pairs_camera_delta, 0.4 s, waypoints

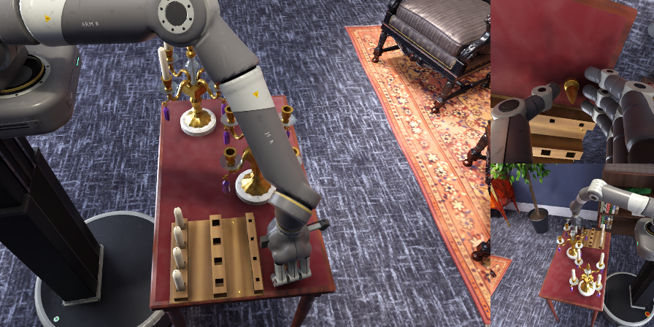R 95 253 934, -1 66 75, 28 73 -63, 35, tips 0 -31 176, 30 27 178, 0 27 178, -30 27 178. Base. Camera 917, 2 -63 -78

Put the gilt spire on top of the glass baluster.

position x=+0 y=+8 z=+10 rotation rx=+0.0 ry=+0.1 rz=-0.1 grip=-9 thumb thumb_x=+0 thumb_y=+5 thumb_z=-1 index index_x=+0 index_y=-4 index_z=+0 middle middle_x=+0 middle_y=-4 middle_z=+0 ring ring_x=+0 ring_y=-4 ring_z=+0 | base forward=+0 left=+0 turn_left=+0.0
